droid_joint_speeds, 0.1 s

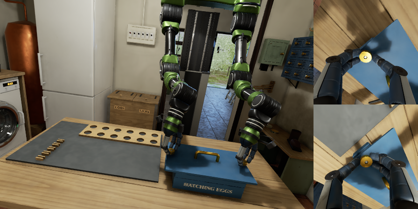R joints -10 26 65 -23 -69 -131, 649 -144 106, -12 8 -99, -82 55 14, 24, tips 0 -21 145, 12 19 146, -12 21 147. L joints -4 27 63 23 -68 131, 657 155 106, -9 11 -99, 66 -74 -14, 25, tips 0 23 145, 12 -19 147, -12 -20 146. Torso joints 748. Base. Camera 1277 -205 501, -95 -3 -32, -7 99 12

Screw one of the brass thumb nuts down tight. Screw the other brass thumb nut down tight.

[-0.04, 0.26, -0.41, -0.39, -0.99, 2.05, 0.95, 0.000, 0.028, -0.010, 0.000, -0.024, -0.010, 0.000, -0.030, -0.010, 0.05, 0.30, -0.49, 0.43, -0.98, -2.07, 0.94, 0.000, -0.035, -0.015, 0.000, 0.027, -0.011, 0.000, 0.032, -0.006, 0.000, 0.000, 0.000, 0.00]
